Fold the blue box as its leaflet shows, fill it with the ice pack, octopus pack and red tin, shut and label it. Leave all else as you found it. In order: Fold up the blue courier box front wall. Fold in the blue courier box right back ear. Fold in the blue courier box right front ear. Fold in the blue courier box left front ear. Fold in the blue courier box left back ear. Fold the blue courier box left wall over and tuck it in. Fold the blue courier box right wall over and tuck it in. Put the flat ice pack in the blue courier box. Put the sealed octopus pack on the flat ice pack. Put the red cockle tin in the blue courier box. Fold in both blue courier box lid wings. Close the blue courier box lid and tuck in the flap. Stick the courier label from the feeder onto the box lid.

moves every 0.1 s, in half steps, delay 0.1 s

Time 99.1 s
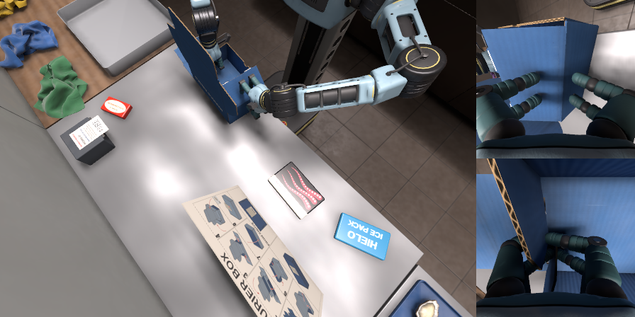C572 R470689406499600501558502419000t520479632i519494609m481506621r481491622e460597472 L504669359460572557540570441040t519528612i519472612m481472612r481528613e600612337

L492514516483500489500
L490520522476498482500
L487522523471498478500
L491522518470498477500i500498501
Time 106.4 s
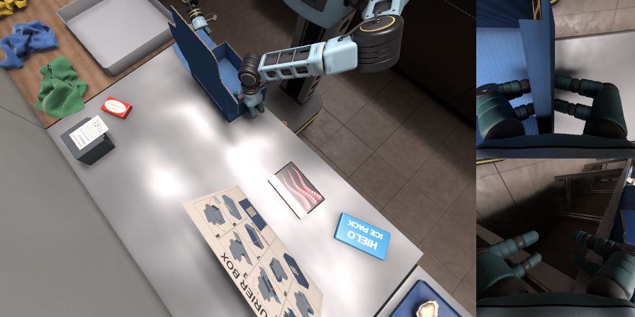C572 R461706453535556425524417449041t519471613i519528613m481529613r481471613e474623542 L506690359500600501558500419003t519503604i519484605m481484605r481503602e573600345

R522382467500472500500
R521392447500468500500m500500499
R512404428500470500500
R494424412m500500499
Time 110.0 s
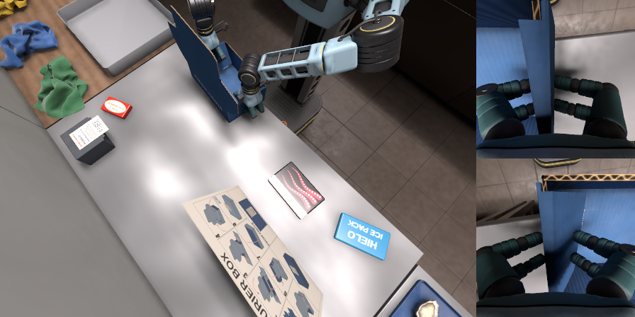C572 R470684412504600494558493419033t519480609i519529613m481529613r481480609e456603486 L506690359500600501558500419003t519503604i519484605m481484605r481503602e573600345

R496514507506500502500t500505500
R497516505506500502500t500501498i500494497m500494497r500503497
R498516506506500502500t500505495i500484493m500484493r500510493
R498516506506500502500t500509492i500477487m500477487r500516487
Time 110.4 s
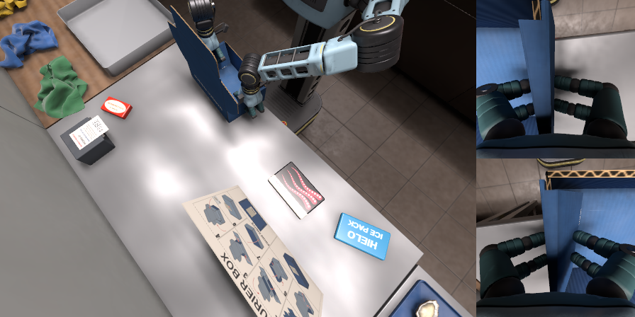C572 R469686412503600497558496418027t519484608i519527612m481527612r481484608e456604485 L506690359500600501558500419003t519503604i519484605m481484605r481503602e573600345

R497514505506500502500t500509493
R497514505506500502500t500507495i500486492m500486492r500513491
R497514505506500502500i500489494m500488494r500512492
R498514503i500491496m500491496r500511493
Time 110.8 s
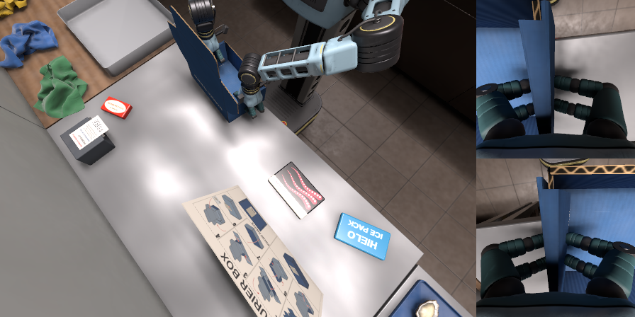C572 R468687413502600499557499418011t519488606i519516607m481517608r481489605e456604483 L506690359500600501558500419003t519503604i519484605m481484605r481503602e573600345

Ri500493497
Ri500495498m500494498r500508495
Ri500496499m500495499r500507496
Rt500503496m500496499
hold
Rt500503497i500497500r500506497
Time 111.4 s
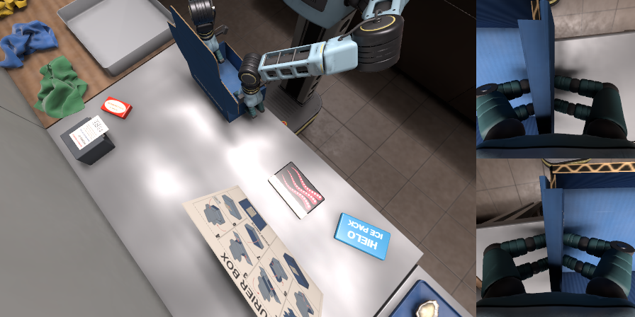C572 R468687414501600500557500418009t519489605i519515607m481515608r481490604e456604483 L507690359500600501558500419003t519503604i519484605m481484605r481503602e573600345

hold
Rm500497500
hold
R502512501
R502520501t500503496i500498500
R502528501
R502536501t500502498i500496498m500495498r500506496
R502542501i500495498m500495498
R501542503
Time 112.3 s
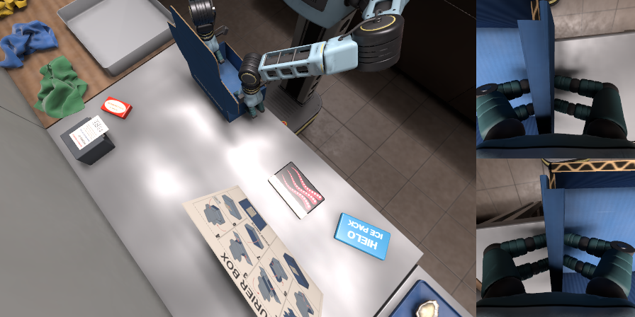C572 R468689413501600500557499418009t519489605i519515607m481515607r481491602e456605483 L507690359500600501558500419003t519503604i519484605m481484605r481503602e573600345

R498544506t500503497i500495498m500494498r500507498
R497542508t500504496i500494498m500493498r500508497
R497536508
hold
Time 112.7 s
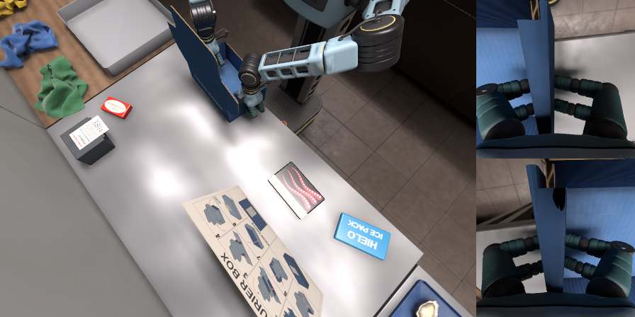C572 R468691414501600499557499418008t519489605i519514605m481514605r481491602e456606482 L507690359500600501558500419003t519503604i519484605m481484605r481503602e573600345

R497534508
Rm500494499
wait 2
R495538511504498498500r500507498
R491542513507496497500
R489546517
R488548518
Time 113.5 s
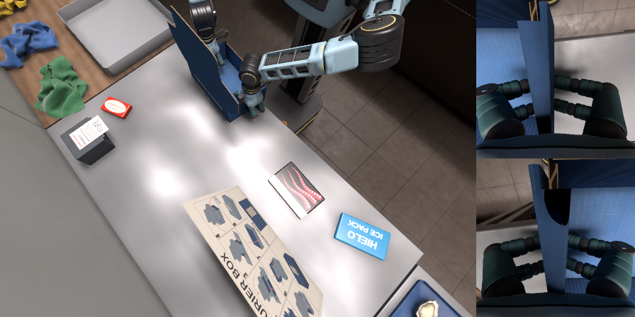C572 R468692414501600500558500418008t519490605i519514605m481514605r481491601e455606482 L507690359500600501558501419003t519503604i519483605m481483606r481503602e573601345

R488548518
R494504498500500500500 L493502500500500500500
Ri500494500
R496504499m500494499
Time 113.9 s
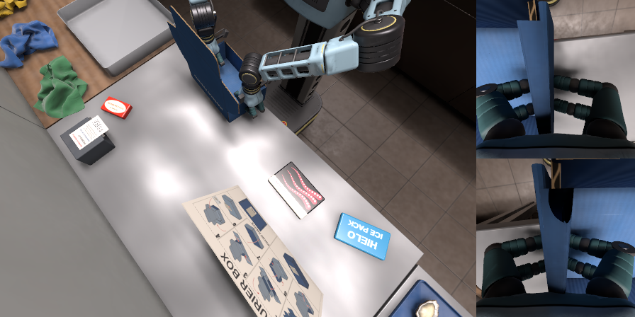C572 R468691414500600500558500418008t519490605i519514605m481515606r481491602e456606483 L507689359500600501559501419003t519503604i519483605m481483606r481502603e573600345

hold
hold
R498500503503496495500i500496499m500496499
R498496506504496493500i500495498m500495498r500507496
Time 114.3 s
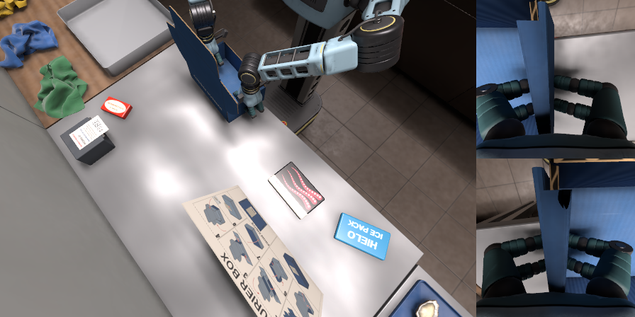C572 R467691414500600500558500418006t519490605i519513606m481513606r481491603e456606483 L506689359500600501558501419003t519503604i519483605m481483606r481503603e573600345

R498494506
R499494504m500494497 L502504501
Rt500511495i500491490m500491491r500514493
hold
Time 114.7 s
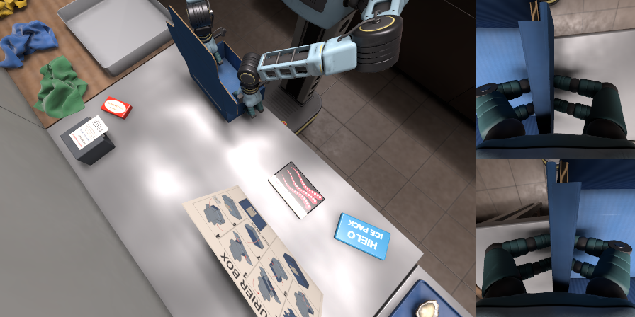C572 R467690414503600501559500419004t519492605i519513607m481513606r481493603e455606483 L506689359500600501558501419003t519503604i519483606m481483606r481502603e573600345

R502500501500498500500t500509496
R503500499t500507497
hold
Ri500488489m500489490
hold
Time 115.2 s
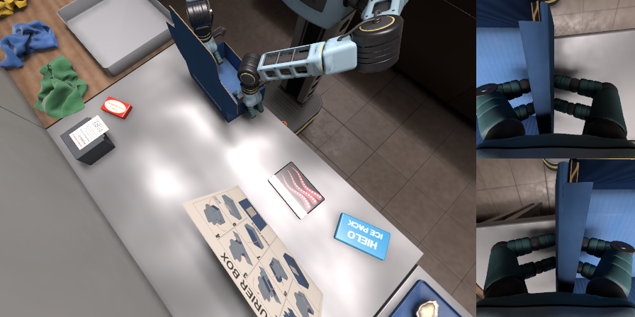C572 R467690414503600501559499419003t519495606i519515606m481514606r481495603e455606484 L506689359500600501559501419003t519503604i519483605m481483606r481502603e573600345

hold
R503506499
R503512499
R503518499
R503520499
R503522499
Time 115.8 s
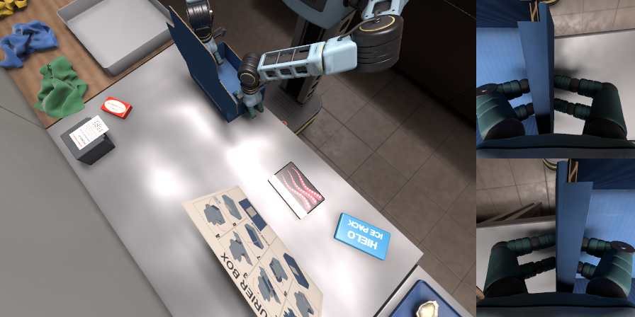C572 R467691414502600501559499419003t519495605i519514606m481514606r481495603e455606484 L506689359500600501559501419003t519503604i519483606m481483606r481502603e573600345

R503524499
Rt500505497i500490493m500490493r500511495
hold
hold
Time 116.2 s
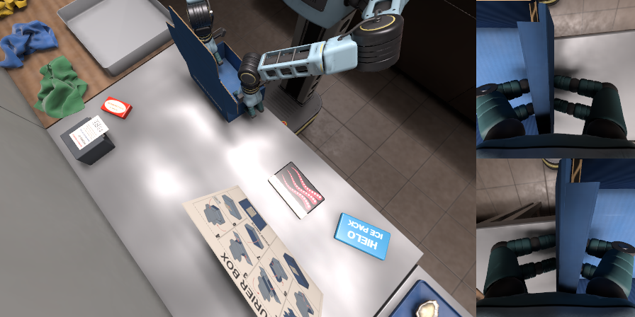C572 R467692414502600500559499419003t519496604i519515605m481515605r481496602e455606484 L506689359500600501559501419003t519503604i519483606m481483606r481502603e573600345

hold
R499516504 Li500512492m500513490r500490492
R497514508
R496516509
R495520511
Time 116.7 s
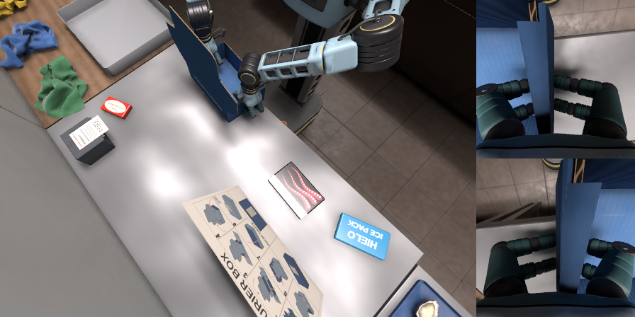C572 R466691415502600500559499419003t519496604i519515605m481515605r481496602e455607484 L506689359500600501559501419003t519503604i519483606m481483606r481502603e573600345

R496524509
hold
R497524508
hold
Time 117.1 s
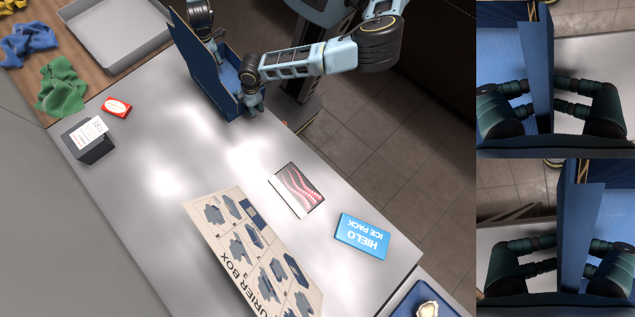C572 R466692415502600500559499419003t519497603i519516605m481516605r481497601e455607484 L506689359500600501559501419003t519503604i519483606m481483606r481502603e573600345

R497524508
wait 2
R499522504t500502500i500492496m500492496r500506499
R501522503t500500501i500494498m500495498r500504501
R502522501t500499502i500496499m500496499r500502502
R503526499t500499503i500498500m500498500r500501503
R502526501t500499503i500499501m500499501r500501504
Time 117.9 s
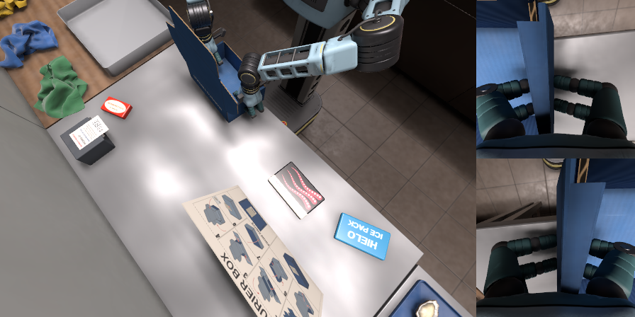C572 R466692415502600500559499419004t519496604i519516605m481516605r481496601e455607484 L506689359500600501559501419003t519503604i519483606m481483606r481502603e573600345

R502526501t500499502r500501504
R501526503i500500502m500500502r500501503
Ri500500501
Rm500500501r500501501
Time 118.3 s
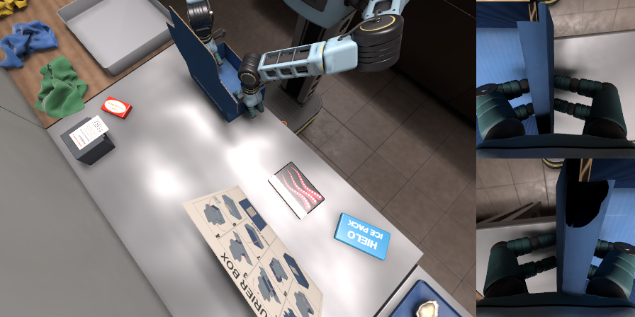C572 R466692415502600499559498419007t519494606i519517606m481517606r481495605e455607484 L506689359500600501559501419003t519503604i519483606m481483606r481502603e573600345

hold
Rt500499500
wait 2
R502514501t500502500i500497499m500497499r500503499 L500502500t500496498i500510494m500511492r500491495
R502506501t500504498i500494497m500494497r500506497 Lt500497499i500508495m500510494r500493496
R500500500 L500500500i500507496m500509494
R500494500t500504497i500492496m500492496r500507496 Lm500508495r500494497
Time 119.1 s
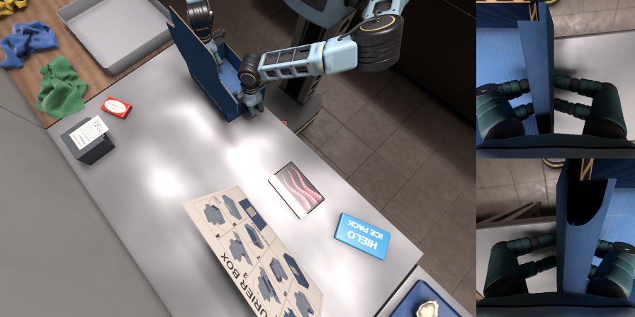C572 R466692415502600500559499419005t519495606i519517606m481517606r481496606e455607484 L506689359500600501559501419004t519503605i519483606m481483606r481503604e573600345

R500494500t500504498r500507496 Lt500498499i500507496
R502494501r500507495 Lm500507495
Li500506496
Lr500495497
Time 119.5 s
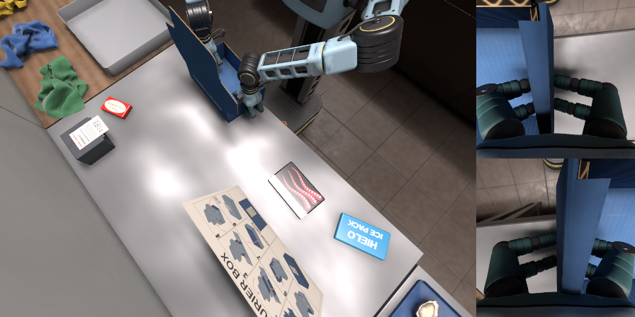C572 R466692414502600501559499419004t519496607i519516607m481516607r481496606e455607484 L506689359500600501559501419004t519503605i519483606m481483607r481503604e573600345

hold
hold
Li500506497
hold
R502500504
Lm500507496
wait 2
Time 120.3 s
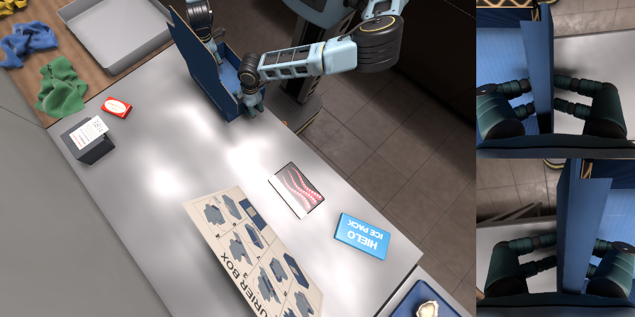C572 R466691415502600501559499419004t519496607i519517607m481516607r481496606e455606484 L506689359500600501558501419004t519503605i519482606m481482607r481503604e573600345

hold
B506500504
B515500511
B526500520
Lm500507495 B536500527
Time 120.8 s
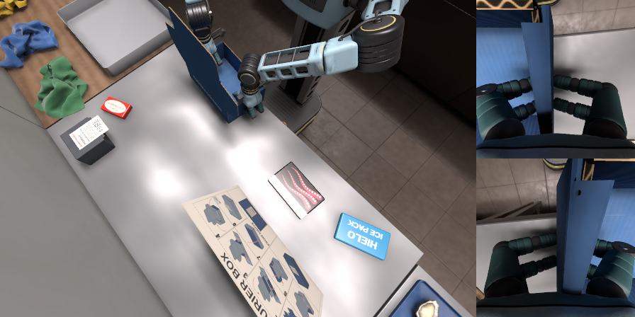C572 R465691411502600501561499420004t519496607i519517607m481516607r481496606e450607477 L505689356500600501560500420005t519503606i519482607m481482607r481503604e572600342

B544500532
B549501535
Rt500503498 B551501538
L504502501 B551501538
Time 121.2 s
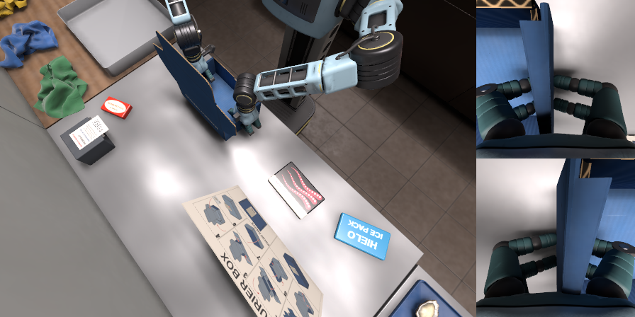C572 R456692387503600501568499427004t519496607i519517607m481516607r481496606e435607451 L501689336500600501567500426004t519503605i519482606m481482607r481503604e570600328

B549501537
B545501533
B538500528
B529500521
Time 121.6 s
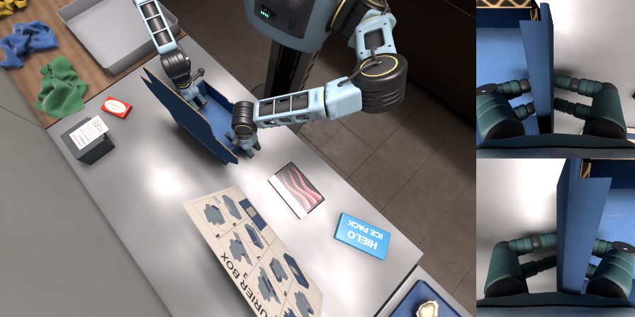C572 R450692361502600502575499434004t519496607i519517607m481516607r481496606e423606424 L500689315500600501575501433004t519503605i519482606m481482607r481503604e569600316

B519500514
Ri500492494
hold
hold
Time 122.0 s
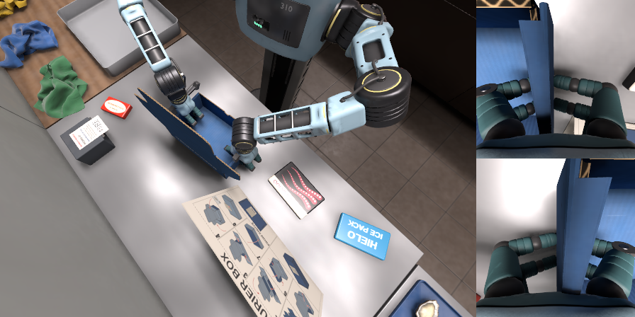C572 R448692353502600502577499437004t519496607i519517607m481516607r481496606e420606418 L500689308500600501577501436004t519503605i519482606m481482607r481503604e570600312

hold
hold
hold
hold
